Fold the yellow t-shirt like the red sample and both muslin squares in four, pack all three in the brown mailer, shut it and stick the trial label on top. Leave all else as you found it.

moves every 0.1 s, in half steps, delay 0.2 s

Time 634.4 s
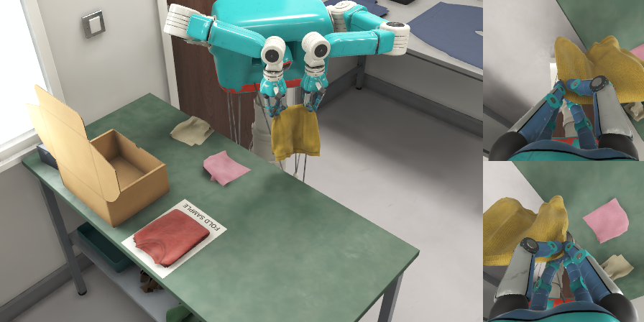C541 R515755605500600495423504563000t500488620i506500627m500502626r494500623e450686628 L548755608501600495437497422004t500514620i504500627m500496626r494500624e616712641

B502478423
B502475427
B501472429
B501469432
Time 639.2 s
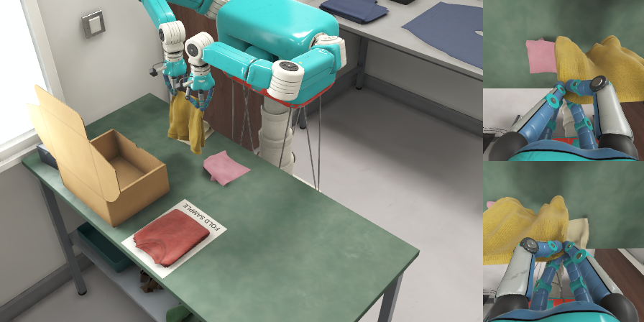C541 R438755639496600496500504600001t500488620i506500627m500502626r494500623e415686707 L461755615497600496400497499003t500513619i504500627m500496626r494500624e526712583

hold
hold
hold
hold
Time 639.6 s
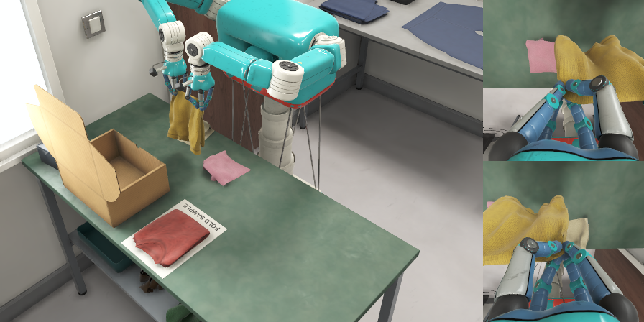C541 R438755639496600496500504600001t500488620i506500627m500502626r494500623e415686707 L461755616497600496400497499003t500513619i504500627m500496626r494500624e525712583

hold
hold
hold
hold
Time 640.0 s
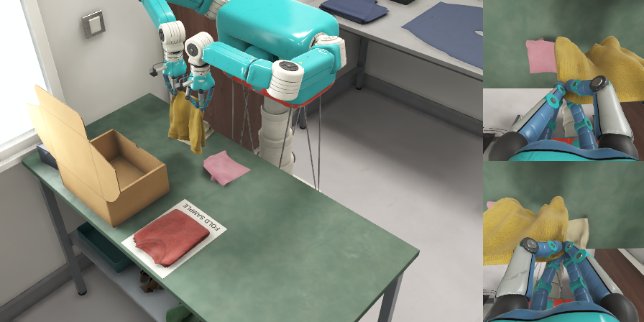C541 R438755639496600496500504600001t500488620i506500627m500502626r494500623e415686707 L461755616497600496400497499003t500513619i504500627m500496626r494500624e525712583

hold
hold
hold
hold
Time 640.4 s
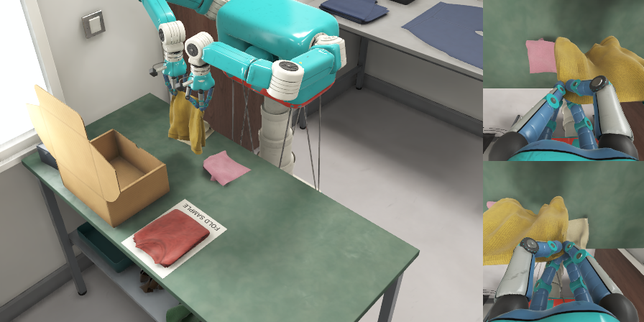C541 R438755639496600496500504600001t500488620i506500627m500502626r494500623e415686707 L461755616497600496400497499003t500513619i504500627m500496626r494500624e525712583

hold
hold
hold
B503500499
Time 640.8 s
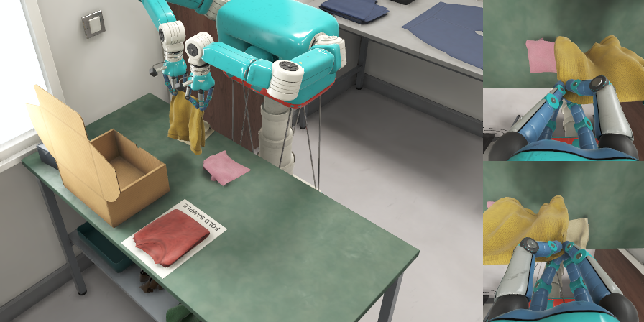C541 R438755639496600496500504600001t500488620i506500627m500502626r494500623e415686707 L461755616497600496400497499003t500513619i504500627m500496626r494500624e525712583

B515500495
B530500489
B542500486
B547500483
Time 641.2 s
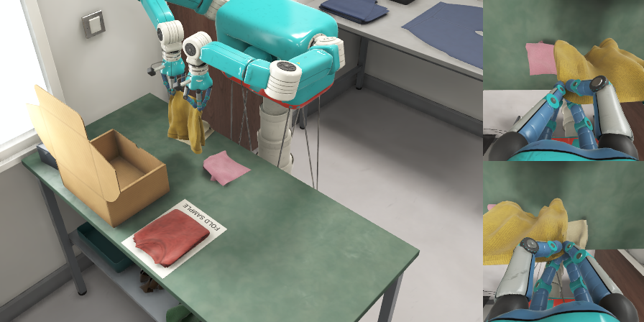C541 R435754638495600496501504600001t500488620i506500627m500502626r494500623e413686706 L458754614496600496400496501003t500513619i504500627m500496626r494500624e522712581

B545499483
B537499490
B523498499
hold
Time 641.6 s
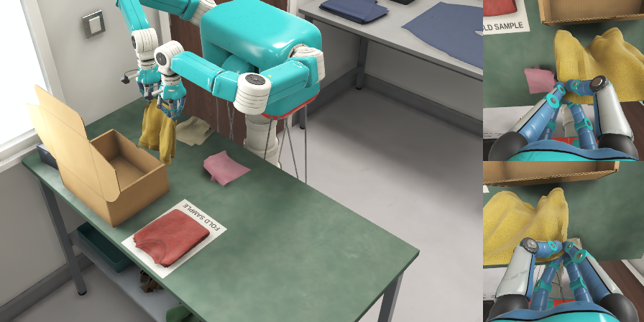C541 R416755628496600497508503600001t500488620i506500627m500502626r494500623e400686699 L438755604497600497400497507003t500513619i504500627m500496626r494500624e502712568

hold
hold
hold
hold
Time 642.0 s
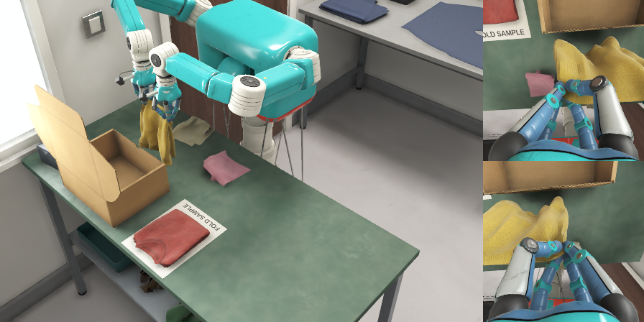C541 R415755626496600497507504600001t500488620i506500627m500502626r494500623e396686696 L436755601496600496400496506003t500513619i504500627m500496626r494500624e497712564

hold
hold
hold
hold
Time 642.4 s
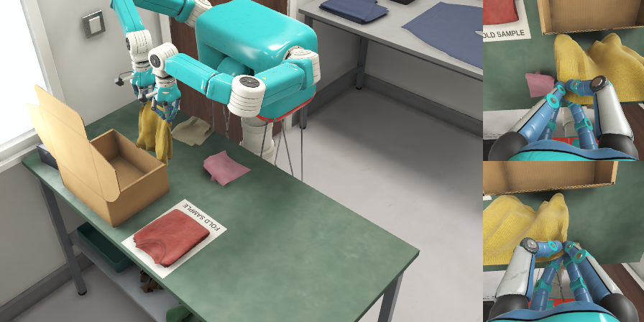C541 R414755626496600497507504600001t500488620i506500627m500502626r494500623e396686696 L436755601496600496400497506003t500513619i504500627m500496626r494500624e497712564

B500500500
hold
hold
hold
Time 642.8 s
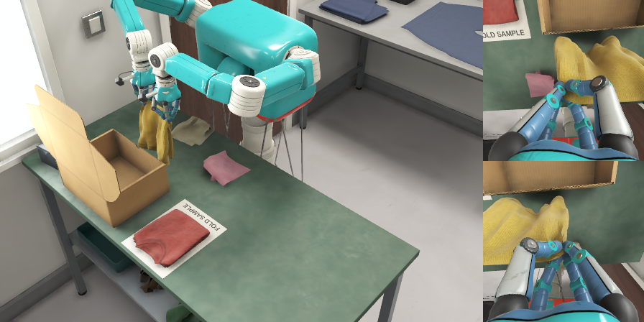C541 R414755626496600497507504600001t500488620i506500627m500502626r494500623e396686696 L436755601496600496400497506003t500513619i504500627m500496626r494500624e497712564

hold
hold
hold
hold
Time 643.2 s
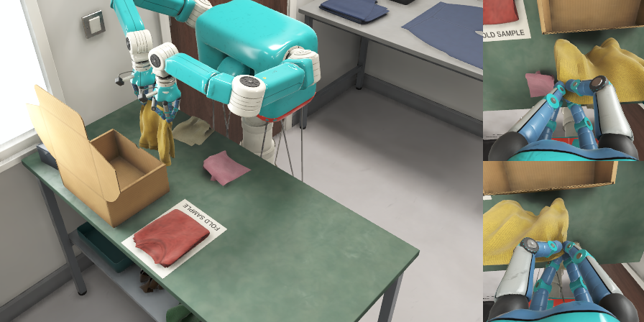C541 R414755626496600497507504600001t500488620i506500627m500502626r494500623e396686696 L436755601496600496400497506003t500513619i504500627m500496626r494500624e497712564

hold
R493500500497498502500 L493500500497500502500
R479506498496496505500 L483506500496498505500
R469510497495496506500 L474510501493496507500
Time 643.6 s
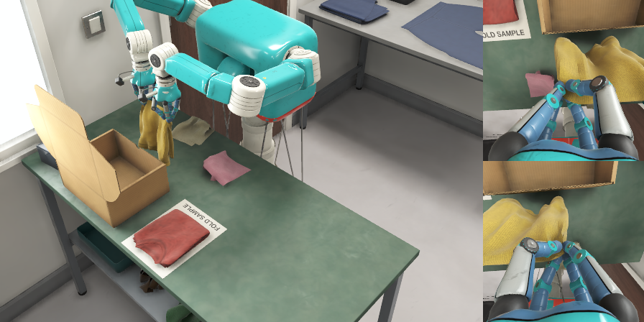C541 R414755626496600496507504600001t500488620i506500627m500502626r494500623e396686696 L435755601496600496400496506003t500513619i504500627m500496626r494500624e497712564

R462512495491496509500 L467512499491496509500
R459514494490494510500 L463512499491494511500
R457514494490494510500 L463514499491494511500
R457514494490494510500 L463514499491496511500
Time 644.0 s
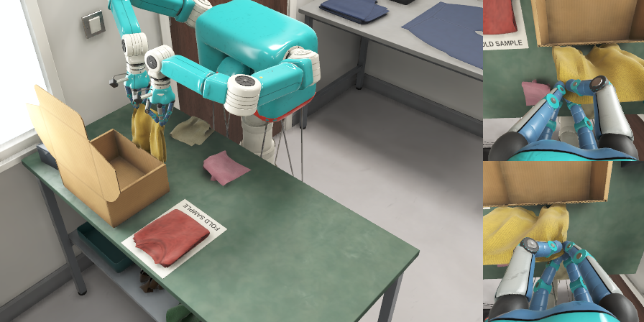C541 R406758624490599491503509600001t500488620i506500627m500502626r494500623e394688697 L429758600491599491400491503004t500513619i504500627m500496626r494500624e495713567

R459514494490494510500 L466514500490496510500
R468510496493496507500 L473510500491496509500
R479506498495496506500 L480506499495496506500
R489502498 L490502500
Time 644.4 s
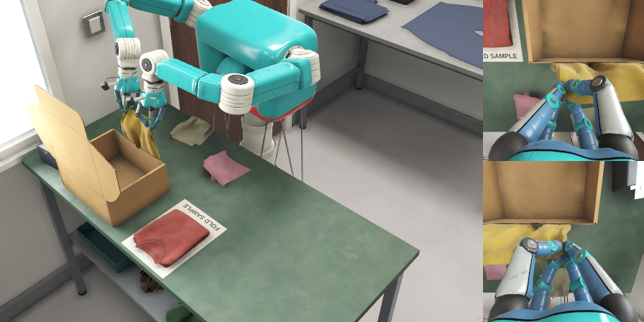C541 R397762622484597483497516599001t500488620i506500627m500502626r494500623e391690700 L420762600484597483401484500004t500513619i504500627m500496626r494500624e490714570

hold
L501496502
hold
hold
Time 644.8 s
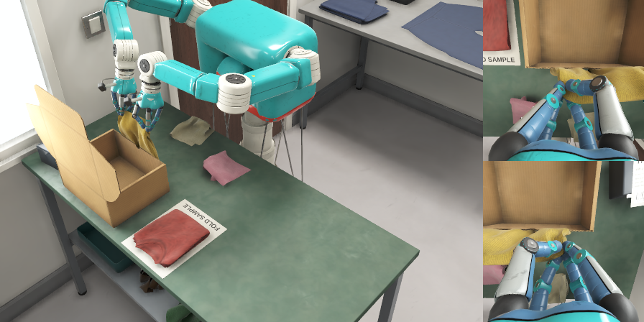C541 R394762622482597482496518598001t500488620i506500627m500502626r494500623e390691701 L418763599483597482402482499004t500513619i504500627m500496626r494500624e489714572

hold
hold
hold
R497504495497500502500 L498504494497500502500
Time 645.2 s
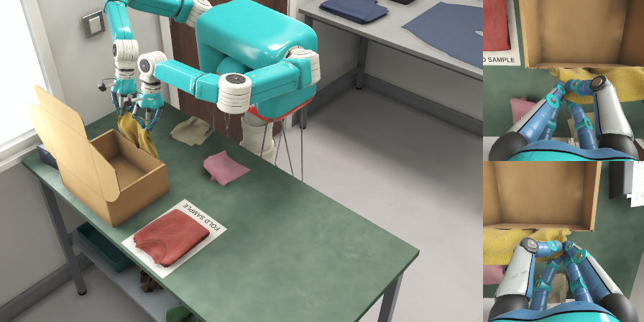C541 R394762622482597482496518598001t500488620i506500627m500502626r494500623e390691701 L418762599483597482402482499004t500513619i504500627m500496626r494500624e489714572

R494512487495500503500 L494510487496500505500
R491516484496502505500 L490514483496500505500
R492514481496502505500 L489516481495500503500
R492516481495500503500 L489516481493502505500
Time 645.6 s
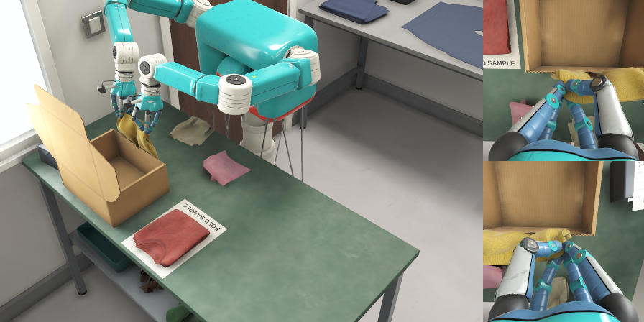C541 R393765620481596480496520598001t500488620i506500627m500502626r494500623e390692700 L417764597481596480402480499004t500513619i504500627m500496626r494500624e489715571

R487518482493500505500 L489516481495502506500
R485518479495500506500 L487518478495500506500
R485518476493500507500 L485518476495500506500
R484518477492500506500 L481518477493500507500
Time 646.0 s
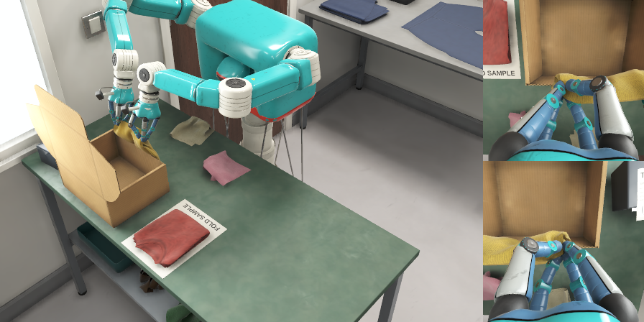C541 R390769615477594476495523597001t500488620i506500627m500502626r494500623e390695697 L414768593477594476403477501004t500513619i504500627m500496626r494500624e489717570

R482518478492500506500 L480518475493500507500
R478518476493500507500e505512482 L478518476493500507500
R477518475493500507500 L477518475493500507500
R476518473493500507500 L476518473493500507500
